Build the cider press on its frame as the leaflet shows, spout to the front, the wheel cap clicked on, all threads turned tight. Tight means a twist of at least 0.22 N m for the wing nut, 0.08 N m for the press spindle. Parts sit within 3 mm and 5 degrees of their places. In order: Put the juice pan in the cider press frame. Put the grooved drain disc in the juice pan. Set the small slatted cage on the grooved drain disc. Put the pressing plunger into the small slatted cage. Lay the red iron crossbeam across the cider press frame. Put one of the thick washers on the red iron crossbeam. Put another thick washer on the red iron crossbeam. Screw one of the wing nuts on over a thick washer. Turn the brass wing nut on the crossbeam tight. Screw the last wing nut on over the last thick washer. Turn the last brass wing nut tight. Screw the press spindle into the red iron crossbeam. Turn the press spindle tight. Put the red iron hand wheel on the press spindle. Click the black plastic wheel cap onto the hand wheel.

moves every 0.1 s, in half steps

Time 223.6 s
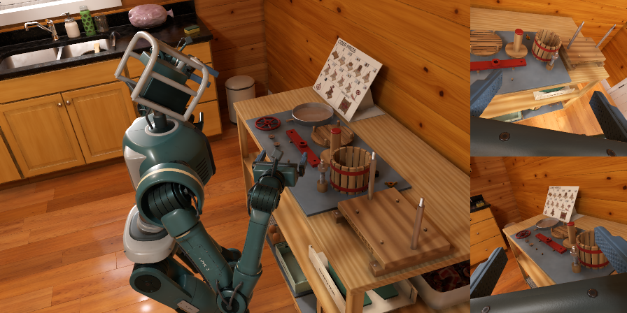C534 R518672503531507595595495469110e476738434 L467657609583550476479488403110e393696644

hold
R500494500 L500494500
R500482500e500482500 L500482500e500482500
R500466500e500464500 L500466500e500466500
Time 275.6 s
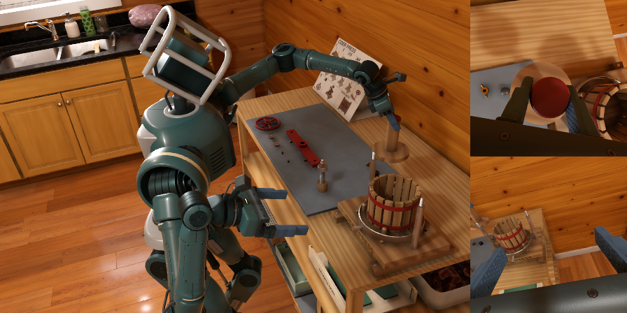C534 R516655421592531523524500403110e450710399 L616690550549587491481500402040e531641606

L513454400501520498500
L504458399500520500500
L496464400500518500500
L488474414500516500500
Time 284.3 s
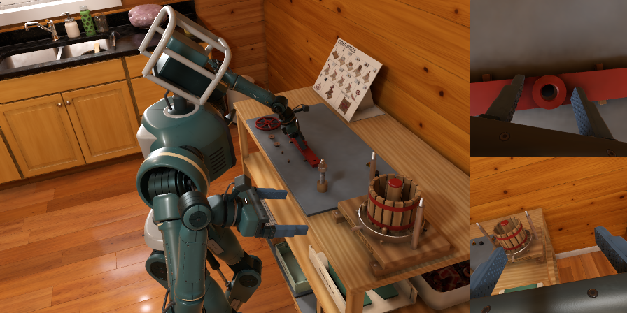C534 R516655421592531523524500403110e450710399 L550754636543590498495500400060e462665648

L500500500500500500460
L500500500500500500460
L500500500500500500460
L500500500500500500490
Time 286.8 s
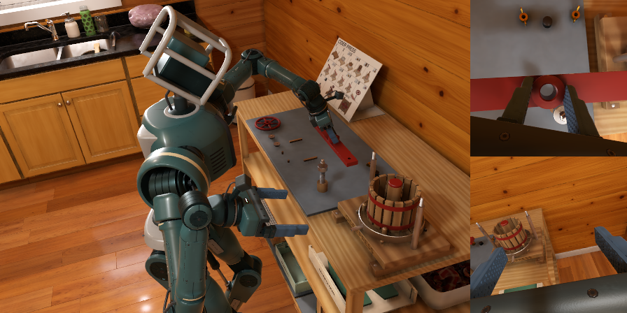C534 R516655421592531523524500403110e450711399 L571712574542591499496501400039e502655638

L520446397e581468442
L521446395e577464434
L521446398499502497500e570466429
L525446396e566468422
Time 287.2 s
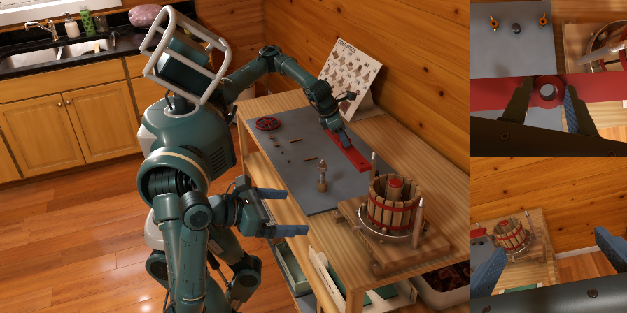C534 R516655421592531523524500403110e450711399 L576702552542591499495501400039e519648624

L527448397e559466417
L531452398e553470413
L534454397e547472406
L539456398e540474403
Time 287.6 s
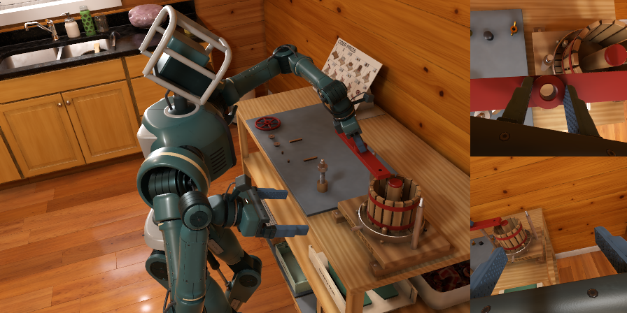C534 R516655421592531523524500403110e450711399 L583695530542591499495501400039e532642605

L544460401e535482400
L547468411e527488404
L548478424e520496414
L546488437e514502423
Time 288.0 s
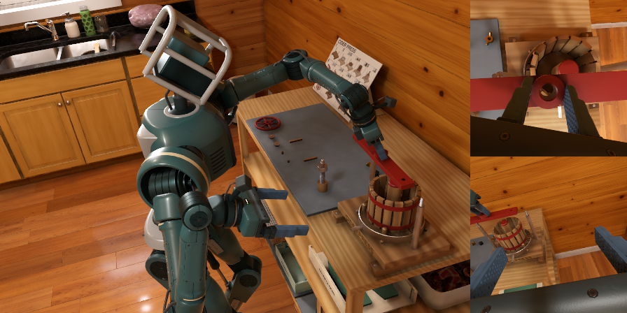C534 R516655421592531523524500403110e450711399 L594691512542591499495501400039e538640584

L546496444e510508429
L541500458e506510441
L532500471e503508456
L516496487e500502478
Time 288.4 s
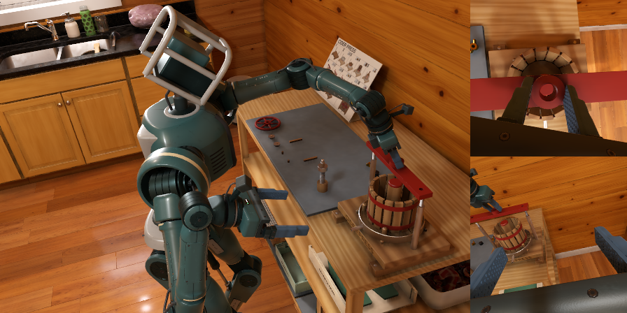C534 R516655421592531523524500403110e450711399 L601693503543590498495501400039e540642571

Le500496493
hold
hold
hold
hold
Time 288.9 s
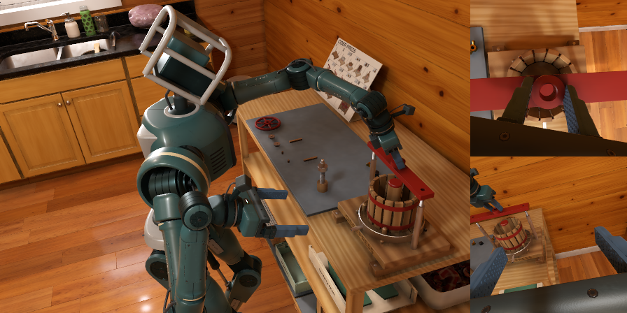C534 R516655421592531523524500403110e450711399 L602692503543590498495501400039e540642570

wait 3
L496494502498498499500
L496498502499496502500
L496500502498494503500
L497500501498494503500
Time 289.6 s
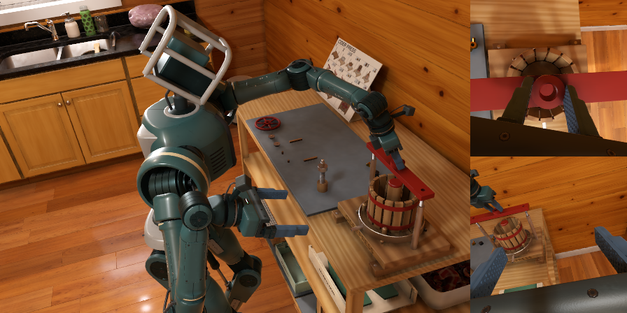C534 R516655421592531523524500403110e450711399 L602693504542591499497500400039e540643570

hold
hold
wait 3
L496490499
hold
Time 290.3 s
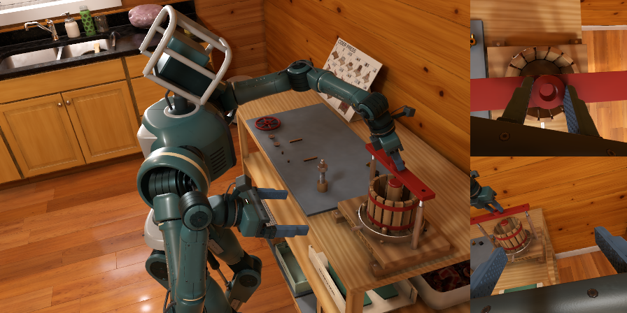C534 R516655421592531523524500403110e450711399 L602694504541591499499499400039e540643570

hold
hold
L497492498502500501500
L497494498
L497500498
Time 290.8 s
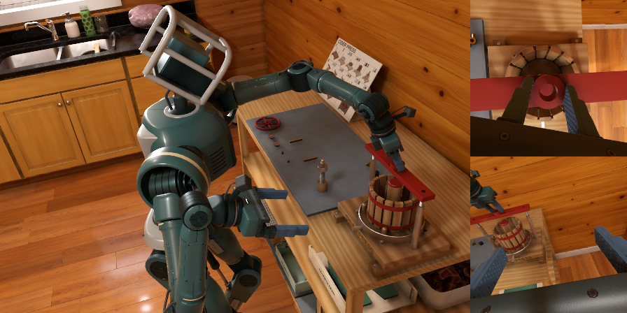C534 R516655421592531523524500403110e450711399 L601695503540592499499500400039e540644568

L499504502
L499506502
L497504501
L496504499
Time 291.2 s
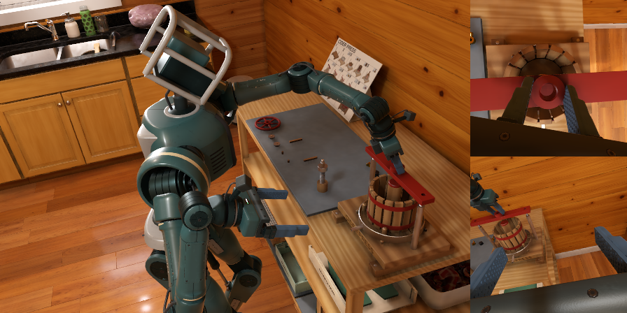C534 R516655421592531523524500403110e450711399 L602698503540592499499500400039e540645569

L497502501
L497498501
hold
hold
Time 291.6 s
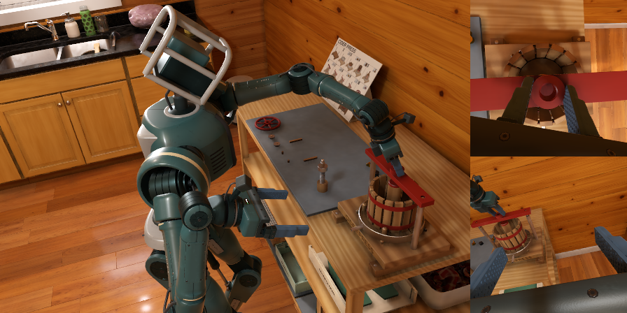C534 R516655421592531523524500403110e450711399 L602699503540592499499500400039e541646569

L496500499
L497510501
L497514501
L498510499
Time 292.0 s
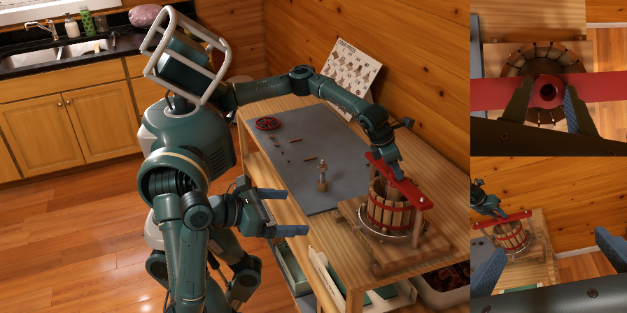C534 R516655421592531523524500403110e450711399 L602703503540592499499500400039e541647569

hold
hold
hold
L498504499500500500514
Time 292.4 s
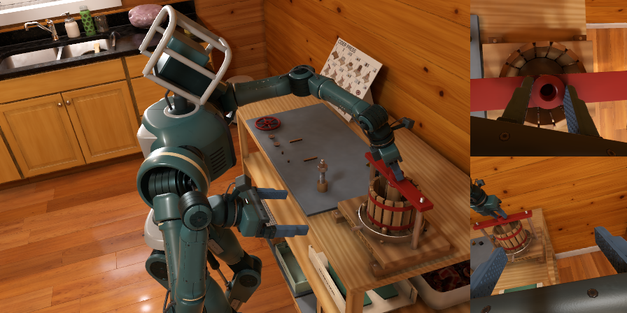C534 R516655421592531523524500403110e450711399 L602703503540592499499500400039e541648569

hold
hold
hold
hold
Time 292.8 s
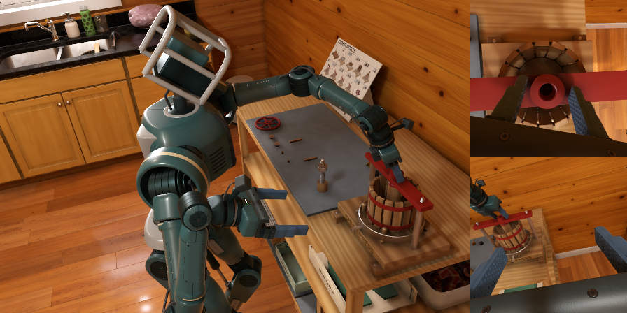C534 R516655421592531523524500403110e450711399 L602704503540592499499500400053e541648569

L499502502
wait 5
L502502501
hold
hold
L499480504500500500494
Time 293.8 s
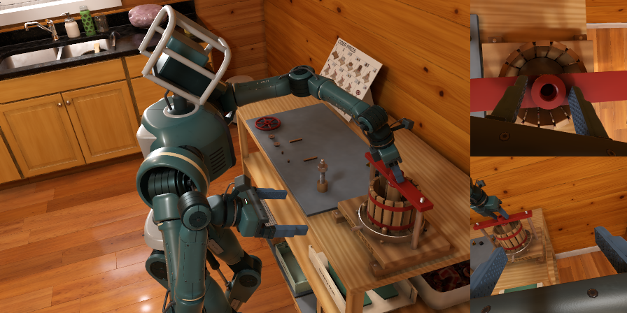C534 R516655421592531523524500403110e450711399 L602704503540592499499500400053e541648569

L495460514500498500500
L482452544500494500500
L471462577500488500500
L466478598498486499500
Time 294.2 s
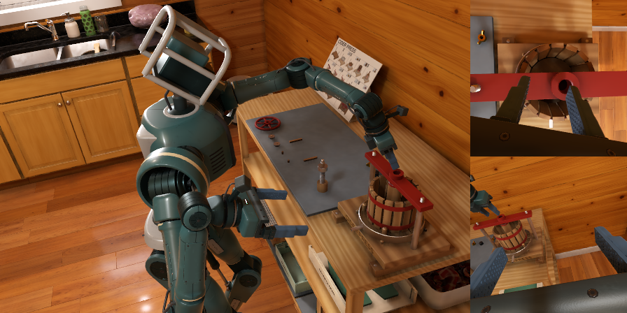C534 R516655421592531523524500403110e450711399 L598696512540591501503500400047e540643578

L465492607501484498500
L466506610501482498500e472488597
L466516610501480498500e467496594
L466522610500478500500
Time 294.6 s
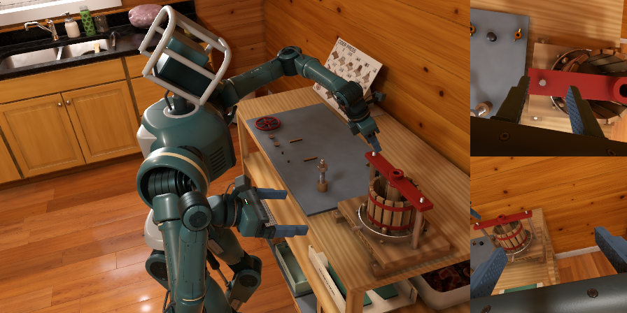C534 R516655421592531523524500403110e450711399 L591696535542591506516500401047e534641599

L466526610500478500500
L465530607501478498500
L465534607501478498500
L465536607503476499500
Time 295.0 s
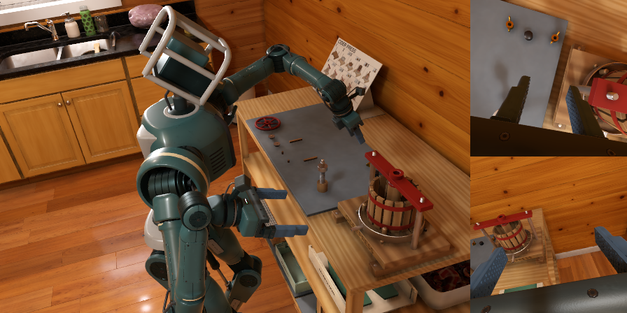C534 R516655421592531523524500403110e450711399 L584702558541590513531499405047e525646617

L464536606503476499500
L463538603501476498500e441520564
L463540603501476498500
L461538602501474498500
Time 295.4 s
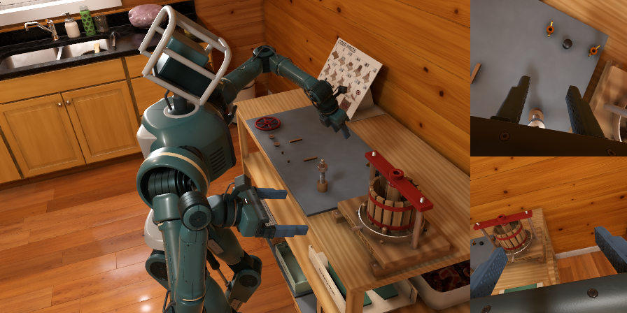C534 R516655421592531523524500403110e450711399 L576710580540589521547499412047e512651631

L459540603503474499500
L459540603503474499500
L458540600501476498500
L454540599501476498500
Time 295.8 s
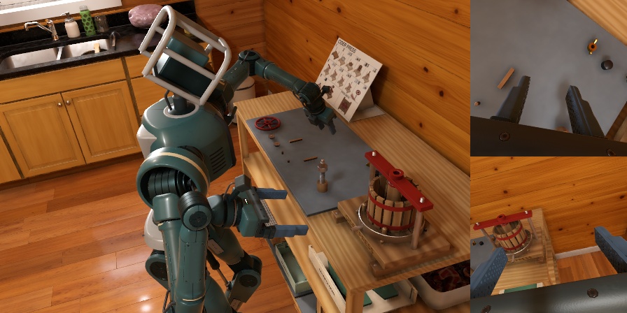C534 R516655421592531523524500403110e450711399 L569717599536589528561500421047e497657641

L450538597503476499500
L452536588503478499500
L454534580501478498500
L456528571501482498500
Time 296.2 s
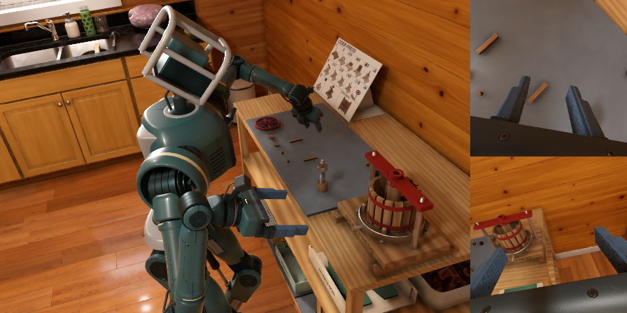C534 R516655421592531523524500403110e450711399 L557726621531588535575500434047e481662646

L457526565501484498500
L450530570502482501500e435516506
L440534580502480501500
L433534583501480498500
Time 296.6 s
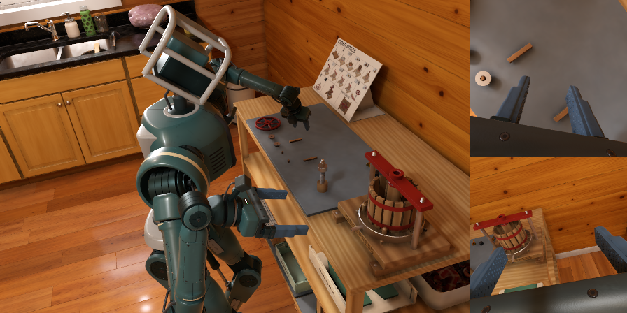C534 R516655421592531523524500403110e450711399 L547732636527588540583500444047e467665648

L426536583503480499500
L422534578503482499500
L422534575503482499500e417506489
L420532571501484498500e424506484
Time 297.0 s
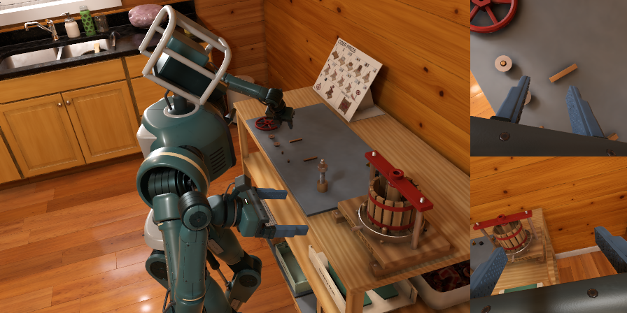C534 R516655421592531523524500403110e450711399 L531739653522587544590500456047e450666647

L426530561501486498500e432506482
L443522544502490501500
L464514528502494501500
L481506514500496500500
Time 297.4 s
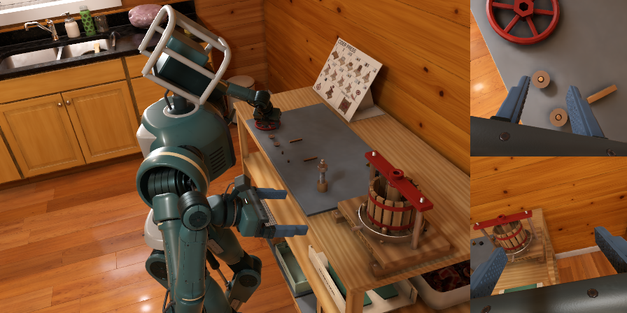C534 R516655421592531523524500403110e450711400 L518744663518586547593500463047e439667644

hold
hold
hold
L503520509
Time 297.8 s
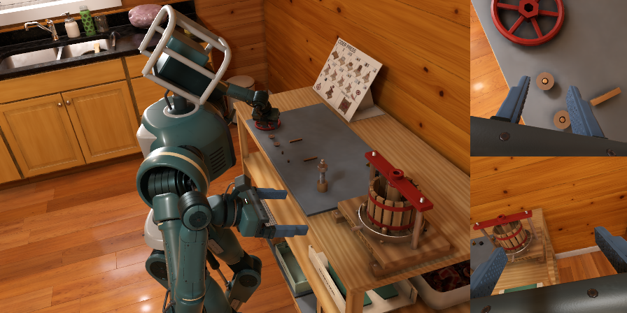C534 R516655421592531523524500403110e450711400 L517744664518587547593500464047e438667644

L506538519
L507548522
L506548516
L503542509
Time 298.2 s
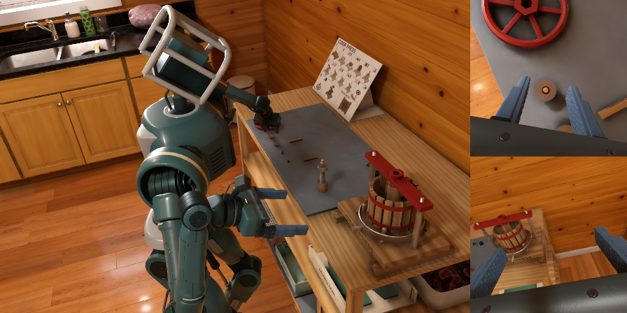C534 R516655421592531523524500403110e450711400 L519753668518587547593500464047e444668645

L501534506e529494508
L501520503e524486507
L500508500e512492504
Le500500500
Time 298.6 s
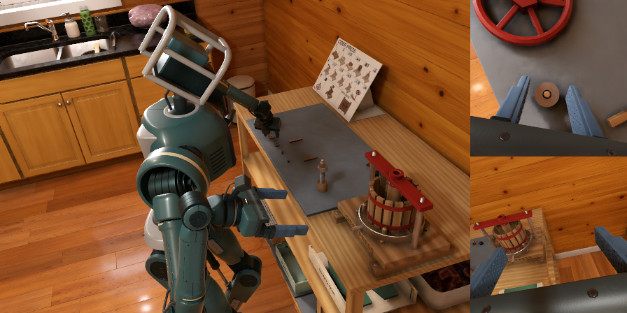C534 R516655421592531523524500403110e450711399 L519758668518587547593500464047e448666646

L501498498502502501460
L500500500502500501460
L500500500500500500460
hold
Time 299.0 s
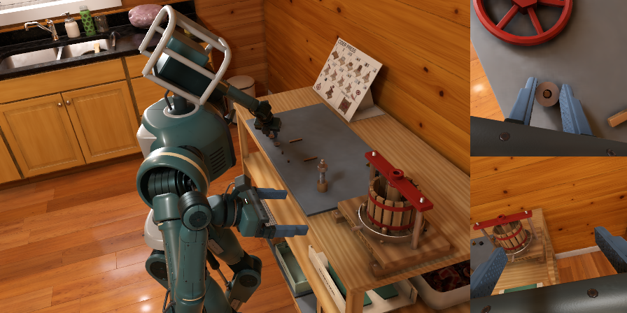C534 R516655421592531523524500403110e450711399 L519758668518586547593500464029e448666646

hold
hold
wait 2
L506482495500502500500
L516464487500504500500
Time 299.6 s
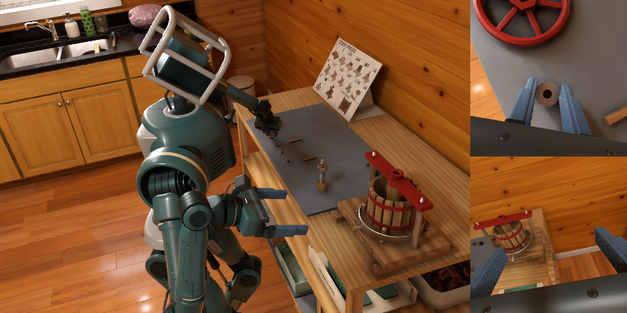C534 R516655421592531523524500403110e450711399 L520756667519586547593500463029e447666646

L542456463500510500500
L563458444500516500500
L576458431500522500500
L578460430500524500500e552502506
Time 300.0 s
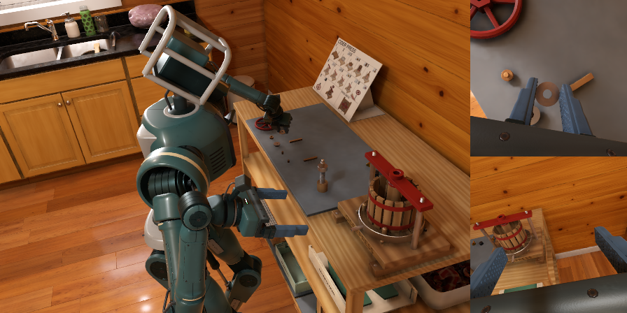C534 R516655421592531523524500403110e450711399 L533747656524586544587500451029e453665647

L579458428500526500500e557500505
L580458426500526500500e560496505
L577458424500528500500e562496501
L575456423500530500500e562496499
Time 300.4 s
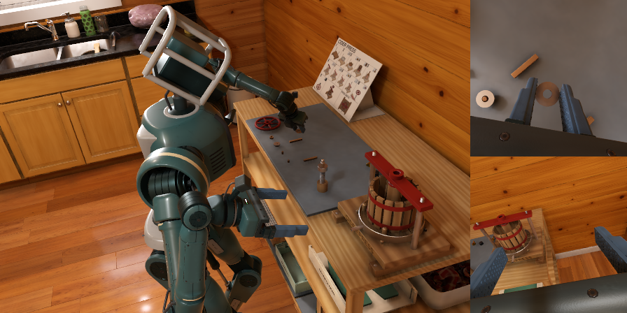C534 R516655421592531523524500403110e450711399 L547739642531586539578501437029e465664648

L573456419498532499500
L569456417500532500500
L568454416500532500500
L564454413500534500500
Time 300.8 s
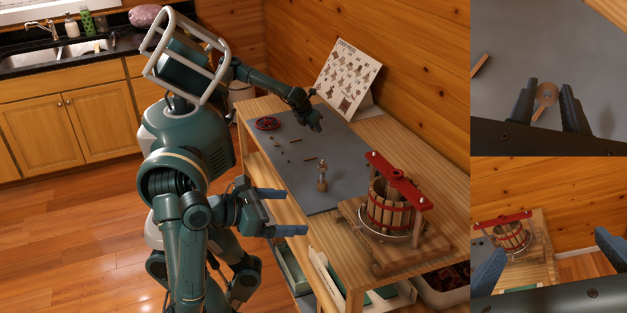C534 R516655421592531523524500403110e450711399 L564729622540587530559501419029e479662647

L560454413498534499500
L556454408498534499500
L551454409500534500500
L547454406500534500500e564474471
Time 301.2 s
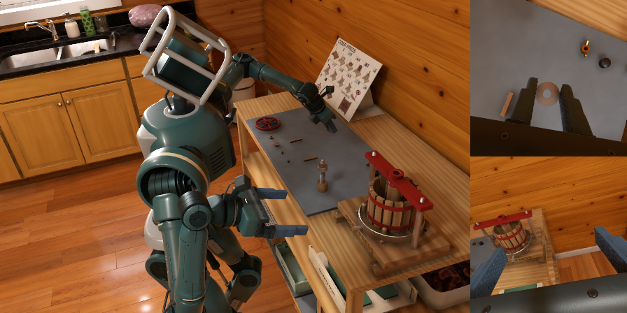C534 R516655421592531523524500403110e450711399 L574720605546587520540500408029e492659643

L546452405500534500500
L541452402498534499500
L536454398498532499500
L533454399498532499500
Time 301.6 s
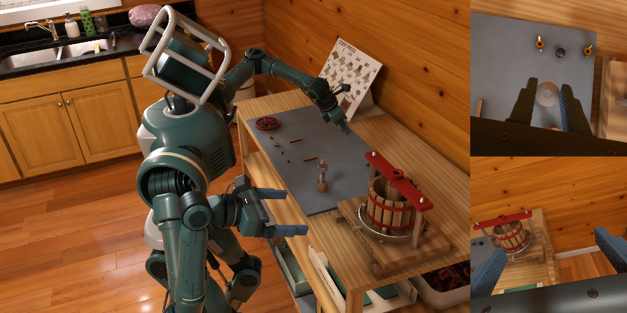C534 R516655421592531523524500403110e450711399 L583709582550587507514500401029e505654636

L529456398500532500500e559472453
L527456397500530500500e556470451
L524460395500528500500e555470445
L519464394500526500500e551474443
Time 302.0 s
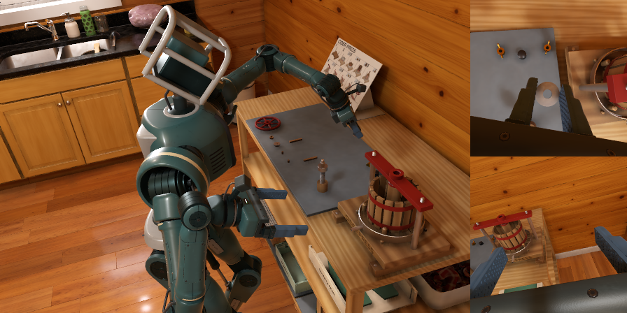C534 R516655421592531523524500403110e450711399 L588702562550587497494500400029e518648626

L519468399498524499500e548478441
L517476408498520499500e541482443
L518486418498516499500
L517494429500514500500
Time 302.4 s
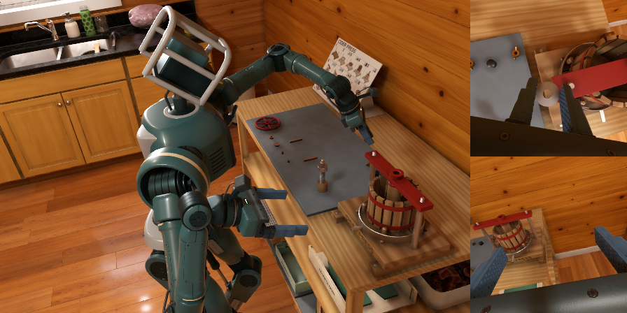C534 R516655421592531523524500403110e450711399 L593696541549587489478500402029e527644614

L514502444500512500500
L512506457500508500500
L507504476
hold
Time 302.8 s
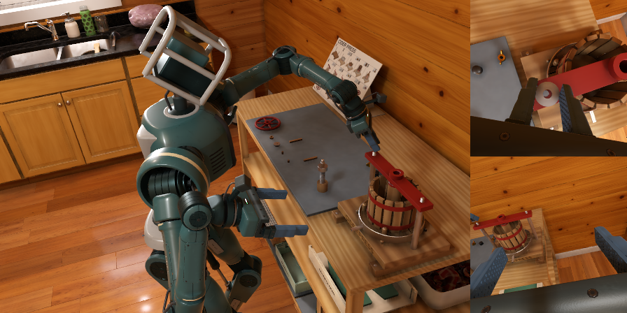C534 R516655421592531523524500403110e450711399 L595697533548587487474500404029e531644606

hold
hold
hold
L502514501
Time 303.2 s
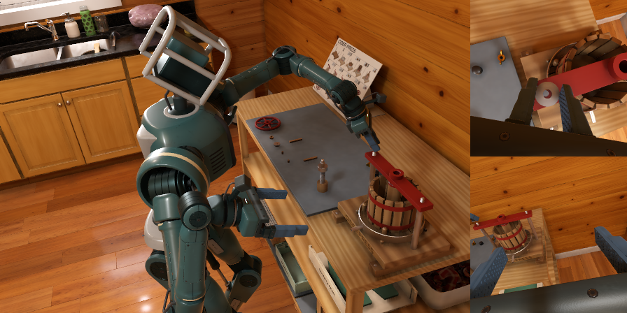C534 R516655421592531523524500403110e450711399 L595697533548587487474500404029e531644607

L501528503
L501532503
L500524500501502498500
L500518500
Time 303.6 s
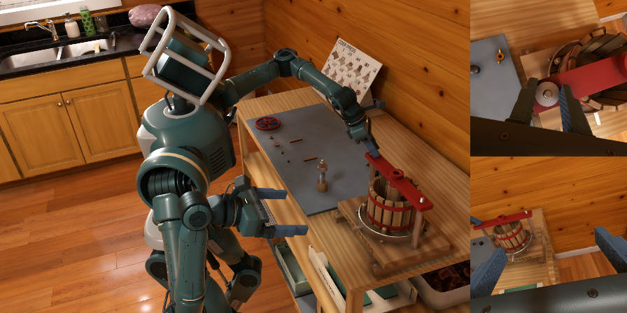C534 R516655421592531523524500403110e450711399 L594703533548587487473500404029e532646607

hold
hold
L500500500500500500510
L500500500500500500509
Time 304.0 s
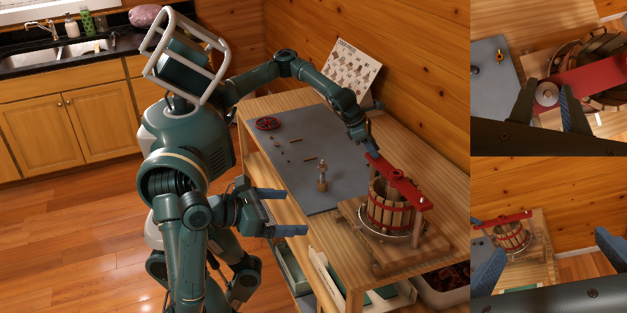C534 R516655421592531523524500403110e450711399 L595703533548586487473500404029e532647607

hold
hold
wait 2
L497480505500498500508
L491462516500496500500
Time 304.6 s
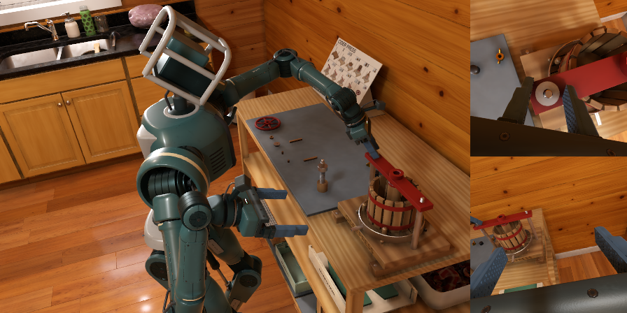C534 R516655421592531523524500403110e450711399 L594702534548587487473500404042e531646607

L479466549500490500500
L466488581499484502500e459494564
L459512598499478502500e450506573
L457530601501474503500e448516569
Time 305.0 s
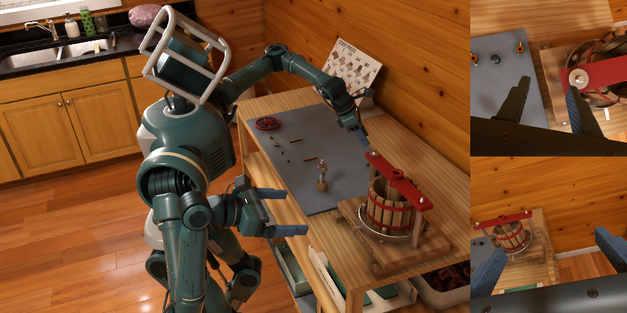C534 R516655421592531523524500403110e450711400 L588699548549587492484500401046e524645619

L458542600501472503500e446524565
L458546600501472503500e444526561
L458548600501470503500e443528555
L456550599501468503500e442530550
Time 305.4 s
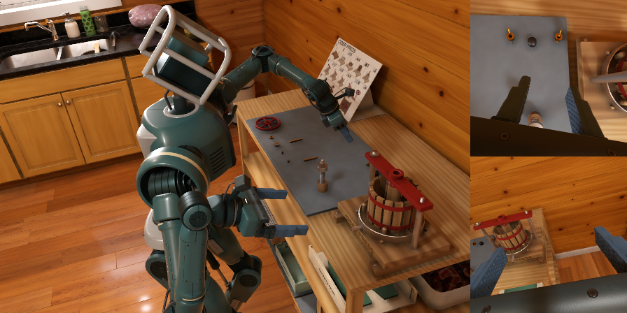C534 R516655421592531523524500403110e450711399 L579708569549587502505500400046e511651632

L456550599501468503500e437528546
L454550599501466503500
L452548598501466503500
L450546594501466503500
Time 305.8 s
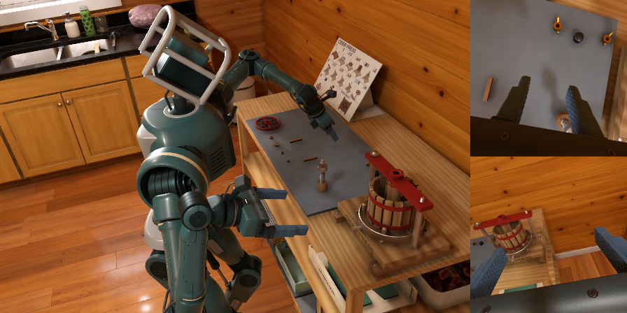C534 R516655421592531523524500403110e450711399 L570718590545588513528500404046e497657641

L449546596501464503500
L444546595499464502500
L443544594499466502500
L440542590499468502500
